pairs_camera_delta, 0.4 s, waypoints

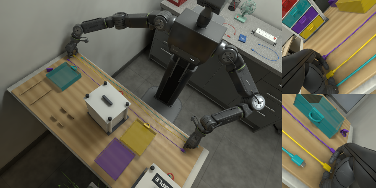R -499 -283 1260, -13 50 86, -61 64 -47, 11, tips 14 23 91, 15 56 92, 5 36 63, -8 34 56, -18 33 50. L 278 302 1040, -14 50 85, 60 -64 48, 11, tips 14 -23 90, 15 -57 91, 5 -36 62, -8 -34 56, -18 -33 50. Base. Camera 1010, 14 -50 -85

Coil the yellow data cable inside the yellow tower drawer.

R: position x=+0 y=+0 z=+0 grip=-6 thumb thumb_x=+0 thumb_y=+5 thumb_z=+0 index index_x=+0 index_y=-5 index_z=+0 middle middle_x=+0 middle_y=+0 middle_z=+0 ring ring_x=+0 ring_y=+0 ring_z=+0 little little_x=+0 little_y=+0 little_z=+0 | L: position x=+0 y=+0 z=+0 grip=-5 thumb thumb_x=+0 thumb_y=-5 thumb_z=+0 index index_x=+0 index_y=+4 index_z=+0 middle middle_x=+0 middle_y=+0 middle_z=+0 ring ring_x=+0 ring_y=+0 ring_z=+0 little little_x=+0 little_y=+0 little_z=+0 | base forward=+0 left=+0 turn_left=+0.0
